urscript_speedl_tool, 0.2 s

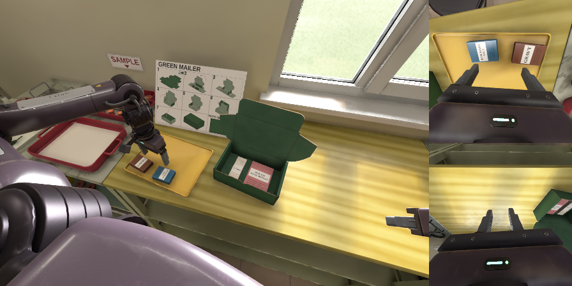R 427 414 120, 6 94 34, -99 0 17, 35. L -229 538 399, 0 100 0, -87 0 48, 97. Base. Head 30 49. Camera 1474, 0 75 66, 100 0 0

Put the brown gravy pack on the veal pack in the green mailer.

speedl(in_tool([-0.001, 0.001, 0.000, 0.00, 0.00, 0.00]), a=5) # right
rq_move(174) # right
speedl(in_tool([0.083, 0.213, 0.051, 0.00, 0.00, 0.00]), a=5) # left
rq_move(30) # left
set_base([0.000, 0.000, 0.00])
set_head([0.00, 0.00])
